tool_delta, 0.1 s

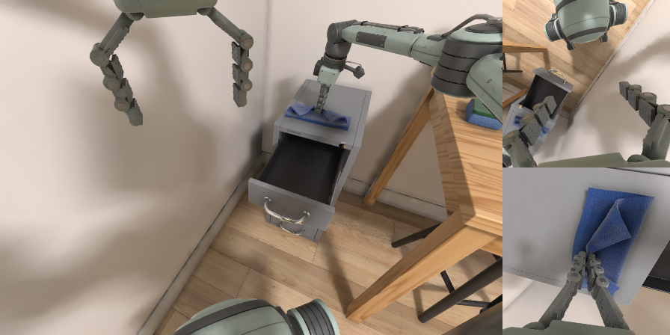R 238 401 701, 0 98 18, -47 16 -87, 4. L -76 150 250, 0 100 0, -94 0 -33, 116. Camera 1050, 0 71 71, 100 0 0

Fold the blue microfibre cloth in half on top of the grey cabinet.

R500500497501500500526 L500500500
